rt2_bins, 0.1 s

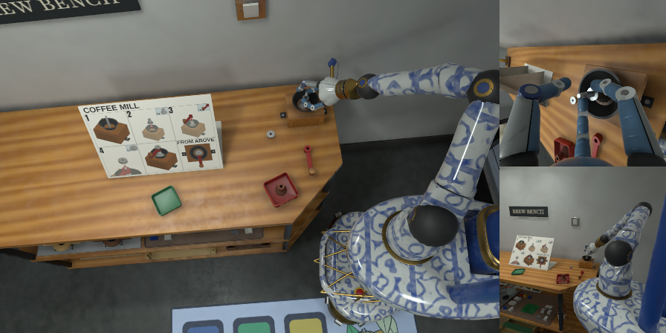R 366 -482 138, 69 -27 -67, -65 17 -74, 31, tips 0 -29 147, 18 12 148, -18 10 148. Base. Camera 435 215 1294, 8 -34 -94, -100 -8 -6

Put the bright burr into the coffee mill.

0 128 129 140 124 134 133 199 128 129 128 131 129 127 125 129 127 128 128 128
